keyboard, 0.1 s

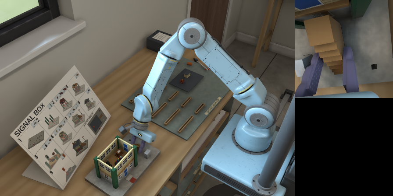R -63 1019 810, -29 86 -42, -82 1 57, 32. Base. Camera 1062, 0 68 73, 100 0 0

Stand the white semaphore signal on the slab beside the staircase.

> a1
